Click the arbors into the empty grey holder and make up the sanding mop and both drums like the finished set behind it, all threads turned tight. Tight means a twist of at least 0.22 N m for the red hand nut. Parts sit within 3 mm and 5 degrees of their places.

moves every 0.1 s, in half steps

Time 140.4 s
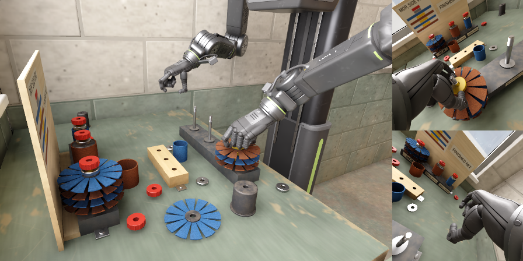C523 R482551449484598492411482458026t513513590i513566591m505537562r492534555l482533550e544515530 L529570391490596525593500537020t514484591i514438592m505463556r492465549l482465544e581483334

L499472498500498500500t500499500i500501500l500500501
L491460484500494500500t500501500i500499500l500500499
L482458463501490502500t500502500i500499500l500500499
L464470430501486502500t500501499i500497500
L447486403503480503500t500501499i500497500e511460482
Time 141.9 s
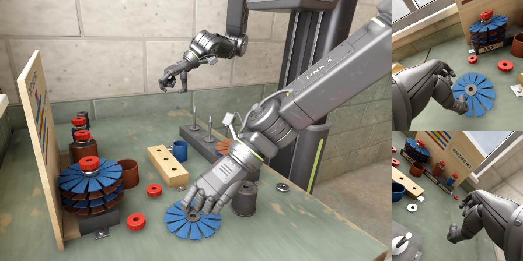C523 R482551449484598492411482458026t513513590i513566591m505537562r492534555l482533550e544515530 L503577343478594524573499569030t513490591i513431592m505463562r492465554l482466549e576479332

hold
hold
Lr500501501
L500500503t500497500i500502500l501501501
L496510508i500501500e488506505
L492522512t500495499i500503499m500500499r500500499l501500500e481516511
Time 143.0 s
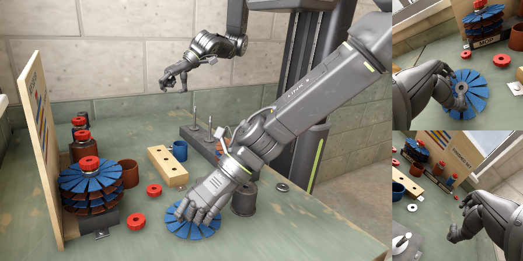C523 R482551449484598492411482458026t513513590i513566591m505537562r492534555l482533550e544515530 L500586346478595524572499569024t513486590i513436591m505463562r492466555l482467550e570486337

L500514506
L501508502i500499500
hold
hold
hold
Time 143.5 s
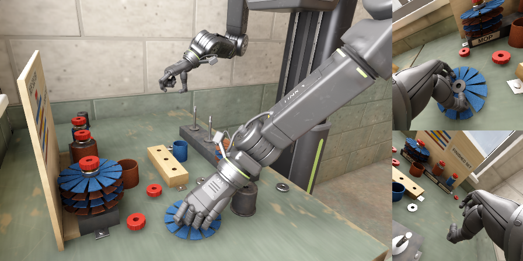C523 R482551449484598492411482458026t513513590i513566591m505537562r492534555l482533550e544515530 L500589347478595524572500569024t514486590i513435591m505463563r492466556l482467550e570488339

Lt500497500i501505500
hold
hold
Lt500498500i500505500
Lt500498500
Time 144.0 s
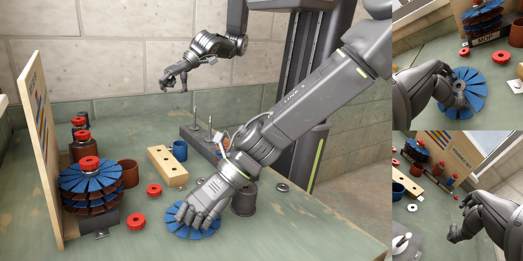C523 R482551449484598492411482458026t513513590i513566591m505537562r492534555l482533550e544515530 L500589347478595524572500569018t514483590i514442591m505463563r492466556l482467551e570488339

Lt500498500i500505500
Lt500496500i500502500
Lt500498500r500500499l500500499
Lt500496499i501504498m500500498r500500498l500500498
Lt500494498i501507497m500500497r500500497
L501492502l501500498
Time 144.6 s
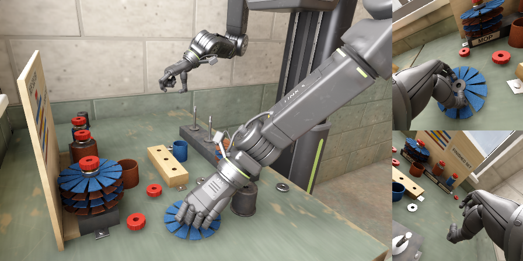C523 R482551449484598492411482458026t513513590i513566591m505537562r492534555l482533550e544515530 L500589347478595524572499569016t514481591i514442592m505463560r492466554l482467549e570488339

L500480503t500493498i501509497m500500497r500500498l501500498
L501460504500502500500m500500497r500500498
L505438509500506500500r500500498l500500498
L513418518500512500500t501493497m500500497r500500498l500500498e524442464
L523404533501516502500e533432462
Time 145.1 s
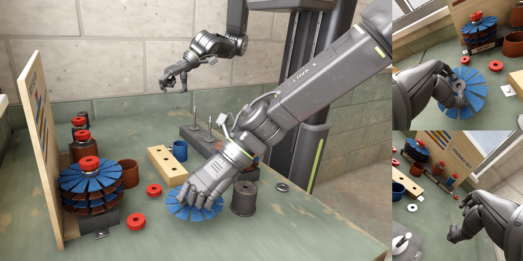C523 R482551449484598492411482458026t513513590i513566591m505537562r492534555l482533550e544515530 L501577349479595524575500566016t514481591i514443592m505463556r492466551l482467546e573481334

L534402550500518500500m500500498r500500498l500500498e538434465
L544410567500520500500m500500498r500500498e543446474
L550420581500522500500e544456481
L557430588501522502500e541466486
L559442594503522500500m500499499r500499499l500499499
